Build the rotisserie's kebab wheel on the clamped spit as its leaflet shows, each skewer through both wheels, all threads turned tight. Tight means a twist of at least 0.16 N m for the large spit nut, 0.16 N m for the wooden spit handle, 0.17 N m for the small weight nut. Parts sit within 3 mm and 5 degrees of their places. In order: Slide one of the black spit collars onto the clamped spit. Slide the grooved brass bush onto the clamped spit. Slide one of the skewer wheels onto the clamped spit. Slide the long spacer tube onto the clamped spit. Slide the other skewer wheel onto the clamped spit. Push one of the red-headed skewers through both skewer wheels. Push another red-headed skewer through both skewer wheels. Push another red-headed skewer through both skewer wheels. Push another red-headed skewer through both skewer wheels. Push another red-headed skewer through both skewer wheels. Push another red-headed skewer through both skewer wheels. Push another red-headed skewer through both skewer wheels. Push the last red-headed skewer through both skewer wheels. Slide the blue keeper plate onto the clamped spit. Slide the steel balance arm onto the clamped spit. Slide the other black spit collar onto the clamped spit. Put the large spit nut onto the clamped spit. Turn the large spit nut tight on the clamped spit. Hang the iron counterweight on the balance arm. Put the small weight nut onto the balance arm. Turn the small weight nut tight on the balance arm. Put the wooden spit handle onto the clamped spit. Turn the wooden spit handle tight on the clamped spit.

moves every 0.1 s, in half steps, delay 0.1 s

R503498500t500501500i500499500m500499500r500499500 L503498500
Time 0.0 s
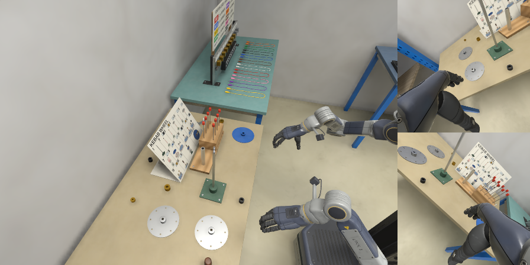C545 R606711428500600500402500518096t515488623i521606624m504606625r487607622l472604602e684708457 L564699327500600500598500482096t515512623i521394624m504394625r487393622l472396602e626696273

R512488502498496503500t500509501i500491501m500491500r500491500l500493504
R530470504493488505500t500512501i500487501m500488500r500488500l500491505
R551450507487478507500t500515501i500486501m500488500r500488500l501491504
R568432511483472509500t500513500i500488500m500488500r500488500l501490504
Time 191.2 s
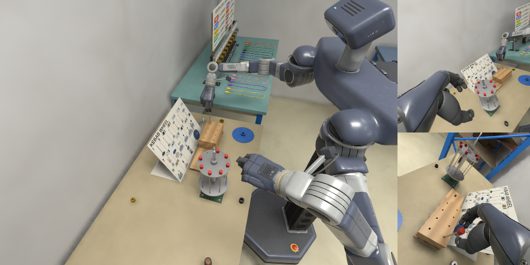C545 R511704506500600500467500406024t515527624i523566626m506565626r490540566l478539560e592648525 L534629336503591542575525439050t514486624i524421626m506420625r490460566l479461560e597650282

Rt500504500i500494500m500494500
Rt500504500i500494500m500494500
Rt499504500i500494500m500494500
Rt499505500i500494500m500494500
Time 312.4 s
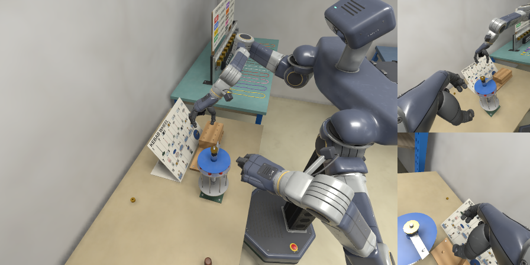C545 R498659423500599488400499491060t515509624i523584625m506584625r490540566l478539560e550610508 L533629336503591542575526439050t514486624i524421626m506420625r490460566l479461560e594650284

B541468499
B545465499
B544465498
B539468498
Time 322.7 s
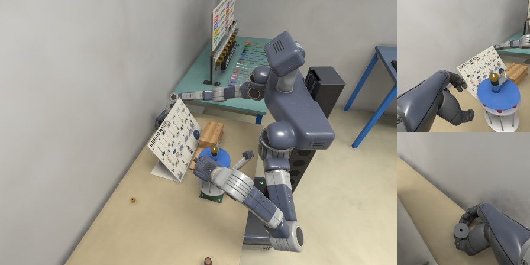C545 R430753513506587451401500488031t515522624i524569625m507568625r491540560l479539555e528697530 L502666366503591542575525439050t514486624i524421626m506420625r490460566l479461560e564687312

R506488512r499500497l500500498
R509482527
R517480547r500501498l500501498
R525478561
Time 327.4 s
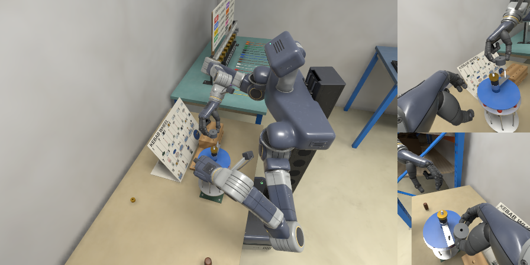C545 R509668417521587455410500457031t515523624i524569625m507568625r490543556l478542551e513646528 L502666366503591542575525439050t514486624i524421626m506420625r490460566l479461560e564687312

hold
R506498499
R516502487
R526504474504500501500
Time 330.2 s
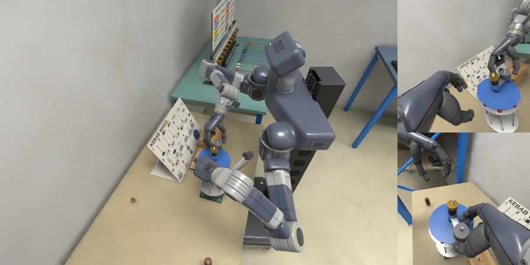C545 R514680411521588457410500457052t516513624i524580625m507580626r490542559l478541554e509646521 L502666366503591542575525439050t514486624i524421626m506420625r490460566l479461560e564687312

Rr500498505l500500503
Rr500499505
Rr500500502l500500502
Rr500500502
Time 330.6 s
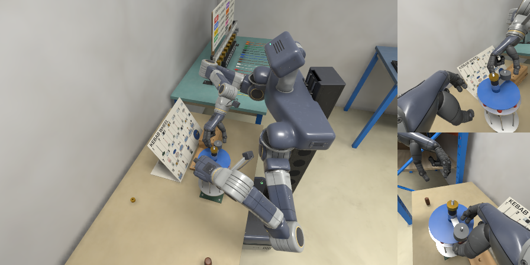C545 R514680411521588457410501457056t515511624i524582625m507582626r490540565l478540558e509646521 L502666366503591542575525439050t514486624i524421626m506420625r490460566l479461560e564687312

R502498501
R499486507l501500501
R496470517
R493458538l501499501
R493454563500500503500e540498562
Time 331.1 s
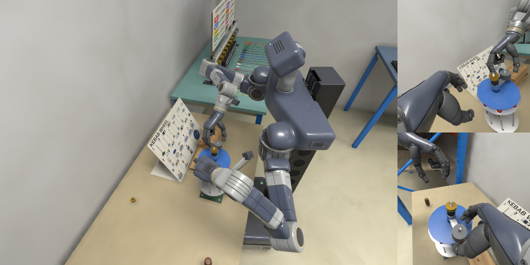C545 R513677413521588457410500457056t515511624i524582625m507582626r490540566l479540559e510646523 L502666366503591542575525439050t514486624i524421626m506420625r490460566l479461560e564687312

R496464589499498507500
R500480605500498510500
R504490613500498510500
R506494615500496510500e602574584
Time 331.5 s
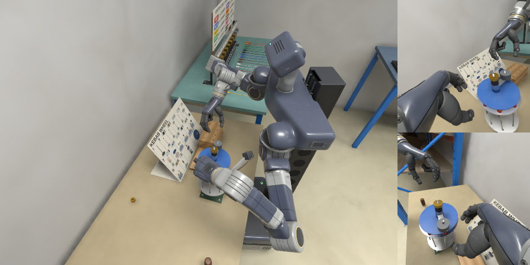C545 R512670431517589457410496457056t515511624i524582625m507582626r490540566l479539560e523650539 L502666366503591542575525439050t514486624i524421626m506420625r490460566l479461560e564687312

R506494615503496510500
R506494615503496510500
R506494615500496510500
R505494616500498510500e602582517
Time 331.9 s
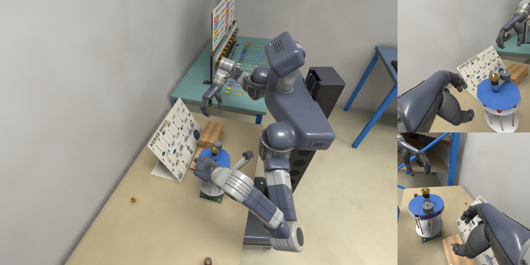C545 R512668456510590458412489455056t515511624i524582625m507582626r490540566l479539560e546668555 L502666366503591542575525439050t514486624i524421626m506420625r490460566l479461560e564687312

R505494616503498510500e590566506
R505494616503496510500e573558495
R504494613501496508500e563550491
R504494613501498508500e552538490
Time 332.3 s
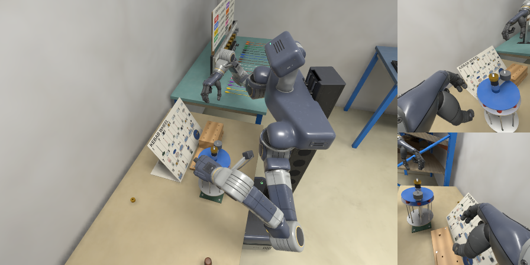C545 R513667481504591458414482453056t515511624i524582625m507582626r490540566l479539560e566684556 L502666366503591542575525439050t514486624i524421626m506420625r490460566l479461560e564687312

R503494605501498508500e536526490
R504496591501498508500e526518493
R504498569502498507500e517508495
R503498548502498504500
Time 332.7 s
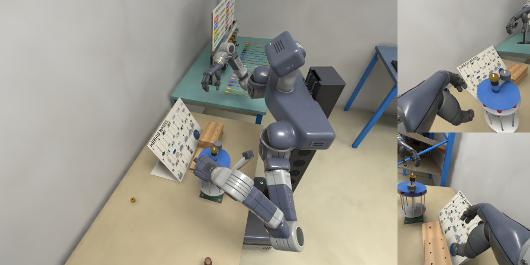C545 R514666504498591458416475452056t515511624i524582625m507582626r490540566l479539560e575691554 L502666366503591542575525439050t514486624i524421626m506420625r490460566l479461560e564687312

R500498528
R501498511
hold
hold
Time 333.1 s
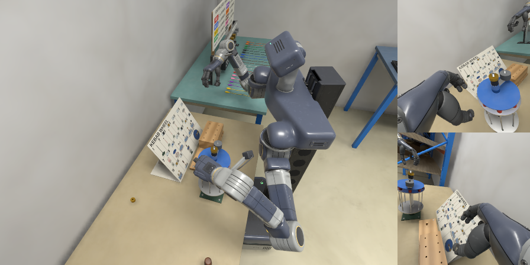C545 R514665511496591458417474451056t515511624i524582625m507582626r490540566l479539560e576691553 L502666366503591542575525439050t514486624i524421626m506420625r490460566l479461560e564687312

hold
hold
R501500498
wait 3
R503500500 L483512505497496500500t501497500i500502500m500501500
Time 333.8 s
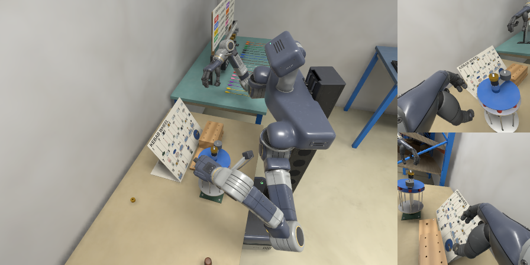C545 R513665511496591458417474451056t515511624i524582625m507582626r490540566l479539560e576691553 L502666366503591542575525439050t514486624i524421626m506420625r490460566l479461560e564687312

L463528508496492499500t501492499i500504499m500503499r500500499l500500499
L442544512492490497500t501497500i500502500m500501500r500501500l501500500
L426556515490486497500t500501500r500500501
L417562518488482498500m500500501r500500501e467506507
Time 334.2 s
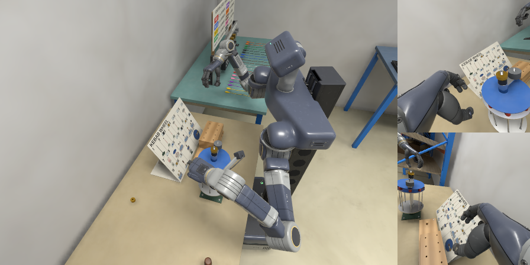C545 R514665511496591458417474451056t515511624i524582625m507582626r490540566l479539560e576691553 L494672367503592539578522442043t515481624i524424625m506422625r490460565l479461559e560688312

L411566519488482498500i500499500e462500506
L408568519488482498500e457504509
L408570519487480500500e450504514
L407570518487480500500e446502516
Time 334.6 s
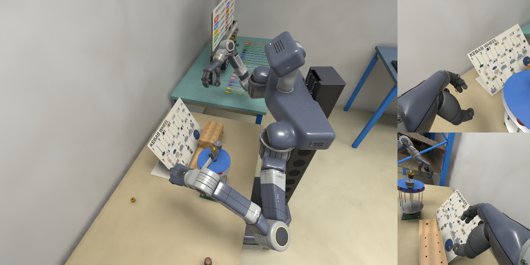C545 R514665511496591458417474451056t515511624i524582625m507582626r490540566l479539560e576691553 L474686371501595531585515450046t515484624i524422625m506422625r490460566l479461560e551689314

L405570519487482500500e442498518
L405568519487482500500
L408568519488480498500
L408570519488480498500
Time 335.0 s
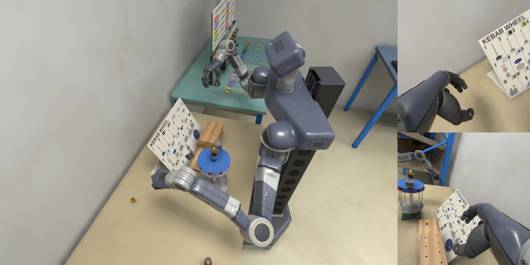C545 R514665511496591458417474451056t515511624i524582625m507582626r490540566l479539560e576691553 L453702375499598522592510461047t515484624i524422625m506422625r490460566l479461560e538688318

L405570519487480500500
L405570519487480500500e430492546
L405570519488480498500e429488551
L407568518487482500500e429490561
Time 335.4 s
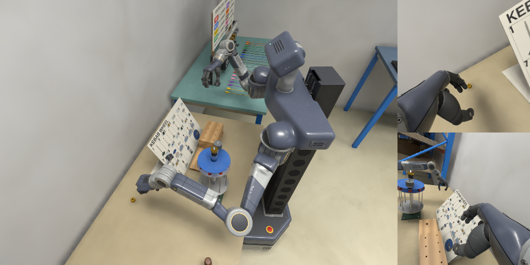C545 R514665511496591458417474451056t515511624i524582625m507582626r490540566l479539560e576691553 L432718380499599512597504474047t515484624i524422625m506422625r490460566l479461560e523688327

L409566517487482500500e431492570
L421558516490484500500e438490571
L433548513492486501500
L450534508493488502500
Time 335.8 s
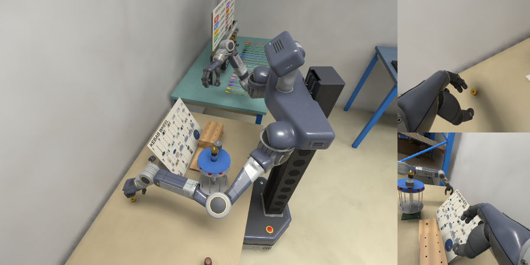C545 R513665511496591458417474451056t515511624i524582625m507582626r490540566l479539560e576691553 L413733383500600504599500486047t515484624i524422625m506422625r490460566l479461560e509686342

L465522505494492501500
L483510502
L496502499
hold
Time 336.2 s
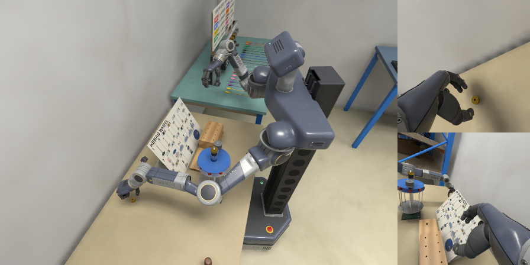C545 R514666511496591458417474451056t515511624i524582625m507582626r490540566l479539560e576691553 L405739385501600500600499492047t515484624i524422625m506422625r490460566l479461560e503684351

hold
L500520500t500496500i500504500m500504500
L494544501t500497500i500502500m500502500r500500499
L494556501t500491499i500504499m500504499r500500498l500500498
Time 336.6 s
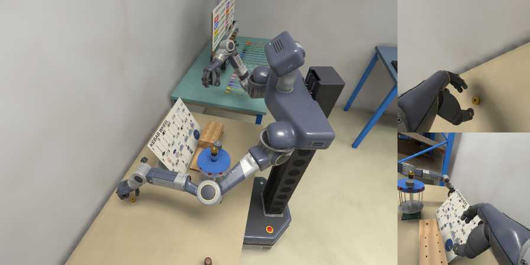C545 R514665511496591458417474451056t515511624i524582625m507582626r490540566l479539560e576691553 L404740385500600500600500492045t515483624i524423625m506423626r490460566l479461560e503685352

L496554499t500499500i500501500m500501500r500499500l499500500
L498544499t500494499i500504500m500504499r500500499l500500499
L500530500t500500501i500500501m500501500r500500501l500500501
L503514500t500502500i500501500
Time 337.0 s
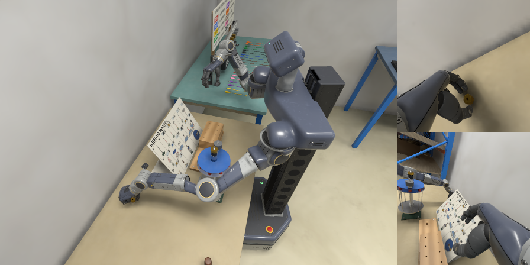C545 R513665511496591458417474451056t515511624i524582625m507582626r490540566l479539560e576691553 L403752385501600500600499492036t515478624i524426625m506427625r490460565l478461559e502689357

L503504500
Lt500502500
hold
hold
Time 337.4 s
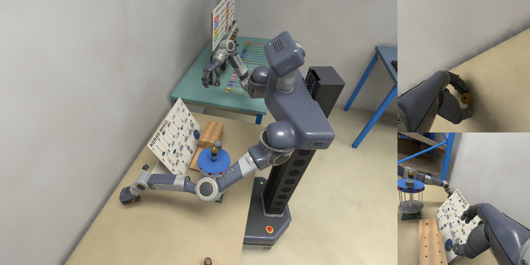C545 R514665511496591458417474451056t515511624i524582625m507582626r490540566l479539560e576691553 L403754385500600500600500492037t515479624i524427625m506427625r490460566l479461560e502690358

hold
L503496500
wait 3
Lt500495500i500505500m500504500
hold
Li500505500m500504500
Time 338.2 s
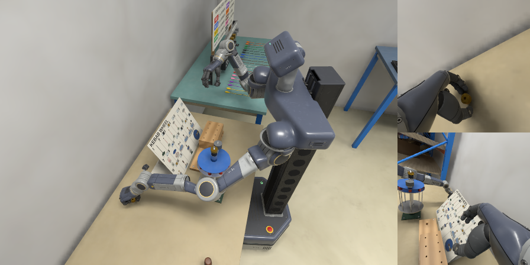C545 R514665511496591458417474451056t515511624i524582625m507582626r490540566l479539560e576691553 L403754385500600500600500492035t515478624i524428625m506428625r490460566l479461560e502690358

Lt500496500i500505500m500504500
Li500505500m500504500
Lt500497500i500505500m500504500
Lt500496500i500505500m500504500
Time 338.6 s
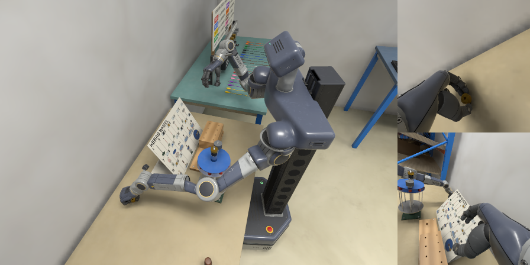C545 R514665511496591458417474451056t515511624i524582625m507582626r490540566l479539560e576691553 L403754385500600500600500492023t515473624i524435625m506434625r490460566l479461560e502690358

Lt500496500i500505500m500504500
Lt500501500i499500500m500504500
Lt500497499i499503499m500501500
Lt501489497i499506498m500503498r500500498l500499498
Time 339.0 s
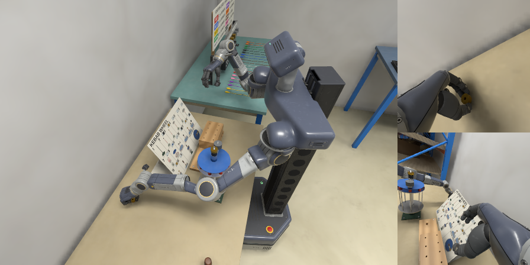C545 R514665511496591458417474451056t515511624i524582625m507582626r490540566l479539560e576691553 L403754385500600500600500492019t515472625i524438626m506437625r490460566l479461560e502690358

Lt501486496i499507498m500503498r500500497l501500497
L501492498m500504498l501499497
L501480498t501488497i499507498r500500497l501499497
L503468500m500505498r500500497
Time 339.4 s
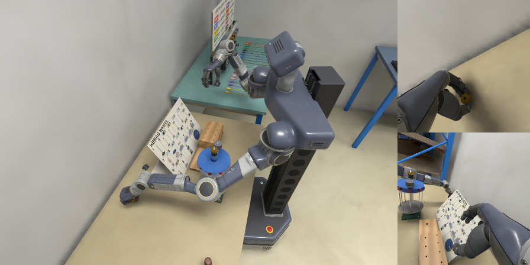C545 R514665511496591458417474451056t515511624i524582625m507582626r490540566l479539560e576691553 L403754385500600500600500492017t515470624i524438626m506438625r490460563l479461557e502690358

L503456500r500500497l500500498e500482484
L502454497r500500497l500500498e497478485
L501462498
L503478500r500499497l500499498
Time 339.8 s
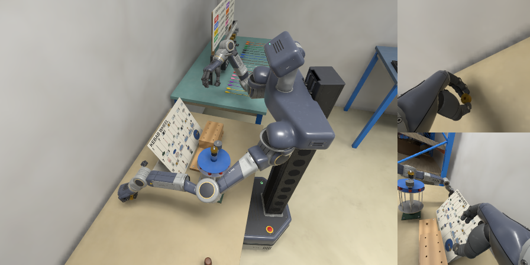C545 R514665511496591458417474451056t515511624i524582625m507582626r490540566l479539560e576691553 L403745385500600500600500492017t515470624i524439626m506438625r490460560l479460554e502686355

hold
hold
L501498498r499499499l500499499
hold
R502496497 L503496500
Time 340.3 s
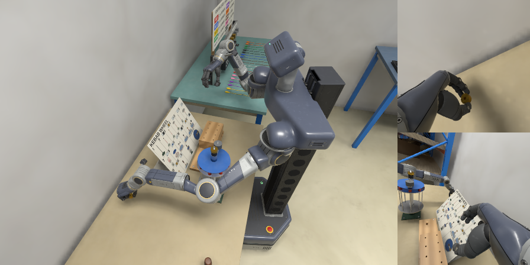C545 R514665511496591458417474451056t515511624i524582625m507582626r490540566l479539560e576691553 L403743385500600500600500492017t515470624i524439626m506438625r490459557l478458552e502685354

R501490498e500492500 L503490500t502488497r500499499l500500499e500492500
R501482498e500484500 L502482497e500484500
R504474498e498476499 L501474498e500474503
R504466498e498468499 L503466500e500468503
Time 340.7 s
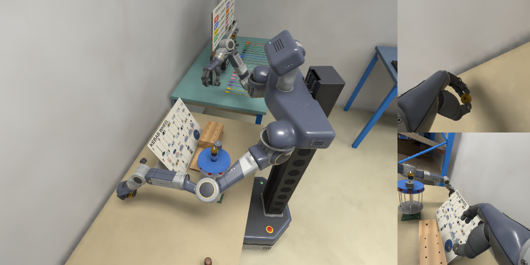C545 R513663511496591458417474451056t515511624i524582625m507582626r490540566l479539560e576688554 L403740385500600500600500492017t515470624i524439626m506438625r490458556l478458551e502682354

R503460500e497460500 L503458500e499462502
R501452498e495454503 L503452500e500460500
R501454498e496456502 L503454500e500460500
R501460498e498462499 L501458498e499460502
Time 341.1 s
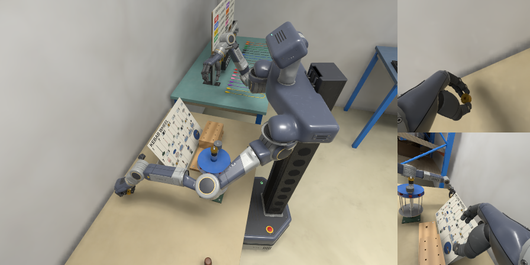C545 R514655511496591458417474451056t515511624i524582625m507582626r490540566l479539560e576680554 L403732385500600500600500492017t515470624i524439626m506438625r490458556l478458551e502676353

R503462500e498464499 L501462498e500462503
R504460498e498462499 L503460500e500462503
R504460498e498460499 L503458500e500460503
R501458498e498460499 L503458500e499460502
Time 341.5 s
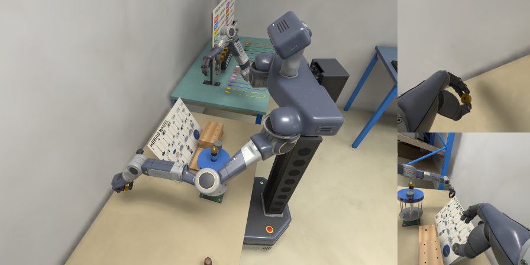C545 R514646511496591458417474451056t515511624i524582625m507582626r490540566l479539560e576672554 L403723385500600500600500492017t515470624i524439626m506438625r490458556l478458551e502667353

R501460498e498460499 L503460500e499460502
R501458498e497460500 L501458498e499460502
R504464498e498464499 L501462498e500462503
R504464498e500466497 L503464500e500464503
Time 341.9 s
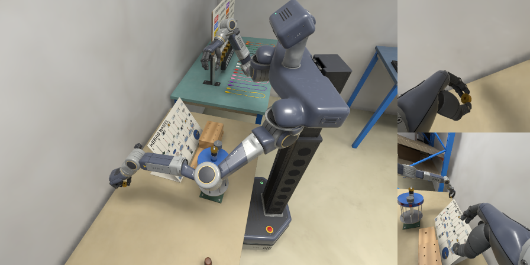C545 R513637511496591458417474451056t515511624i524582625m507582626r490540566l479539560e576663554 L403714385500600500600500492017t515470624i524439626m506438625r490458556l478458551e502658353

R503460500e498460499 L503460500e500462503
R501458498e497460500 L503456500e499460502
R502460497e497462500 L503460500e499462502
R502466497e498466499 L502466497e500464503
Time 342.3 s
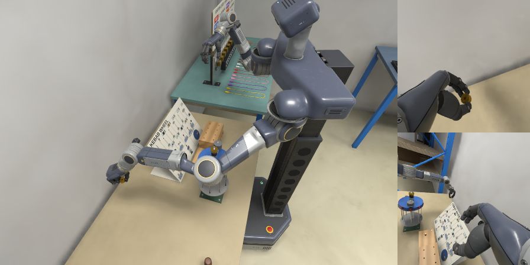C545 R513628511496591458417474451056t515511624i524582625m507582626r490540566l479539560e576654554 L403706385500600500600500492017t515470624i524439626m506438625r490458556l478458551e502650353

R503462500e498464499 L501462498e500462503
R503460500e498462499 L503460500e500462503
R504460498e498460499 L503456500e500460503
R502460497e500460500 L504458498e499460502
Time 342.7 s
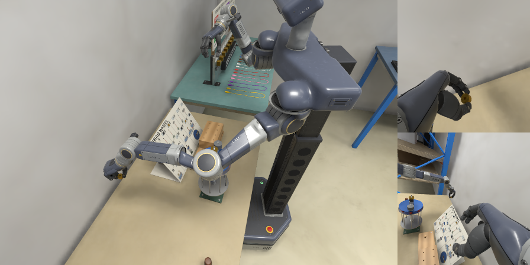C545 R513620511496591458417474451056t515511624i524582625m507582626r490540566l479539560e576646554 L403698385500600500600500492017t515470624i524439626m506438625r490458556l478458551e502641353

R501462498e498462499 L501460498e499462502
R503464500e498466499 L501464498e499464504
R503462500e497462500 L503462500e500462503
R502460497e497462500 L503462500e500462503
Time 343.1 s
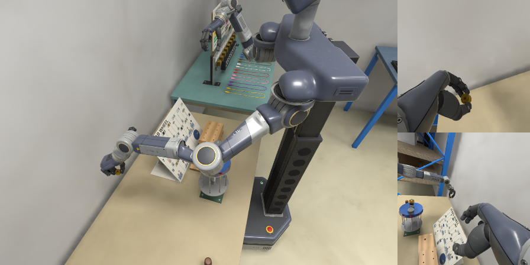C545 R514612511496591458417474451056t515511624i524582625m507582626r490540566l479539560e576638554 L403689385500600500600500492017t515470624i524439626m506438625r490458556l478458551e502633353

R502462497e497462500 L504460498e500462503
R504462498e498462499 L504460498e500462503
R503460500e498462499 L501460498e499460504
R503460500e498462499 L501462498e499460504
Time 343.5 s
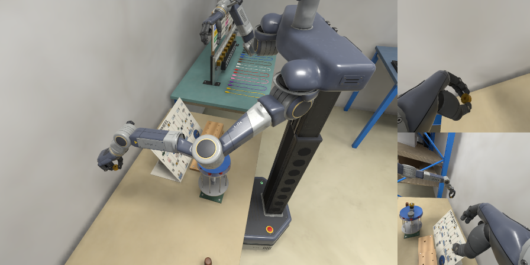C545 R514604511496591458417474451056t515511624i524582625m507582626r490540566l479539560e576629554 L403681385500600500600500492017t515470624i524439626m506438625r490458556l478458551e502625353

R502466497e500466497 L503466500e499462504
R502474497e502474494 L503474500e501468506
R502482497e501482496 L503482500e499480504
Le499490504
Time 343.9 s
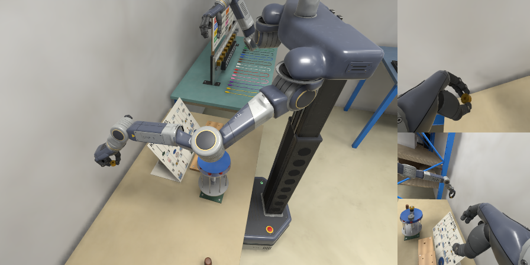C545 R513596511496591458417474451056t515511624i524582625m507582626r490540566l479539560e577622553 L403674385500600500600500492017t515470624i524439626m506438625r490458556l478458551e502616354

hold
R503498500
hold
hold
L504496498
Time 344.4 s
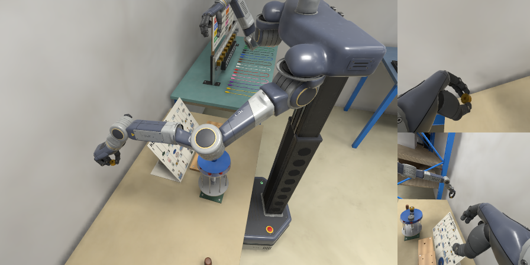C545 R513596511496591458417474451056t515511624i524582625m507582626r490540566l479539560e577621553 L403673385500600500600500492017t515470624i524439626m506438625r490458556l478458551e502615354

B494502500
B482505500
B467509500
B456513500
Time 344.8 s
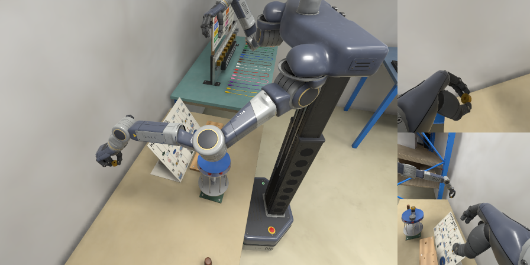C545 R516596510497591458416475451056t515511624i524582625m507582626r490540566l479539560e580621552 L406674384501600499600499492017t515470624i524439626m506438625r490458556l478458551e505615352

L518488494502500504500 B448516500
B446516501
B450514501
B458512500
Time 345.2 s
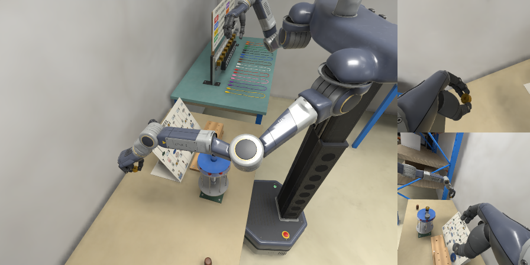C545 R545595499496591459417474451056t515511624i524582625m507582626r490540566l479539560e606621542 L434672373499600500600501492017t515470624i524439626m506438625r490458556l478458551e532616342

B470509500
B485505500
hold
hold
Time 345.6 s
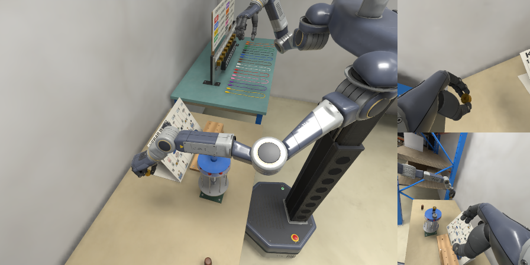C545 R552595496496591458417474451056t515511624i524582625m507582626r490540566l479539560e614621539 L442672370499600500600501492017t515470624i524439626m506438625r490458556l478458551e540616339

hold
L504496498
hold
hold
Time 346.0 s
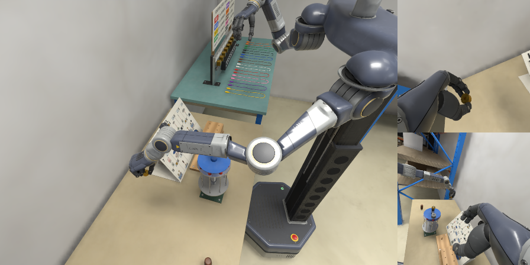C545 R550596497497591458417474451056t515511624i524582625m507582626r490540566l479539560e614621539 L440673371499600500600501492017t515470624i524439626m506438625r490458556l478458551e540616339

hold
hold
hold
L504498501
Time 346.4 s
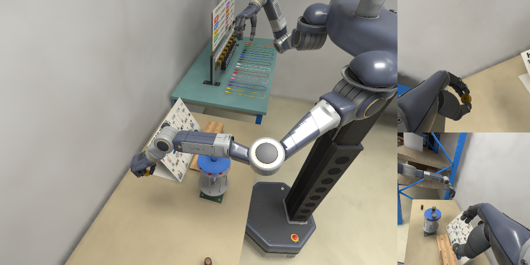C545 R551595496496591458417474451056t515511624i524582625m507582626r490540566l479539560e614621539 L440673370499600500600501492017t515470624i524439626m506438625r490458556l478458551e540616339

L524492509
L546486519500502500500
L569480532500504500500
L585478545500504500500t502487497i498509497m500506498r500499500
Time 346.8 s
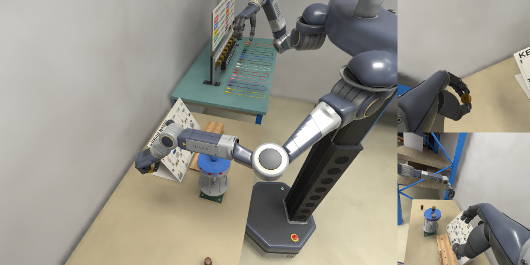C545 R551595497497591458417474451056t515511624i524582625m507582626r490540566l479539560e614621539 L446671374499600500600501491017t515470624i524439626m506438625r490458556l478458551e542617335

L594476552500504500500t502485496e529512464
L600474554500506497500t502484495i498510496m500507497
L604474555500506497500
L606476556501506498500
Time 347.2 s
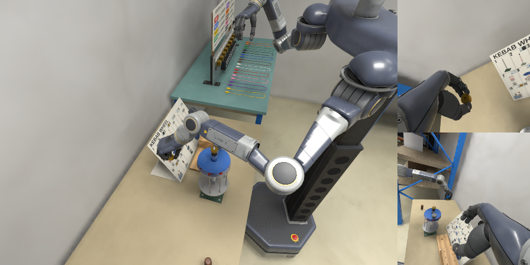C545 R551595497497591458417474451056t515511624i524582625m507582626r490540566l479539560e614621539 L467665385499600500599501487017t515470624i524439625m506438625r490457556l478458551e549621326

L606482556501506498500e515512491
L606490556500506497500e510510497
L606502556500506497500e508518506
L603512554500506497500e507524513
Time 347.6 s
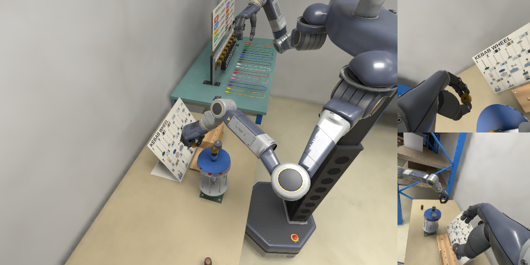C545 R551595497497591458417474451056t515511624i524582625m507582626r490540566l479539560e614621539 L490662398499600500599501483017t515470624i524439625m506438625r490457556l478458551e554624324

L591520547498506499500e508526516
L576524540e506524518
L554522528500502497500
L535516517501502498500
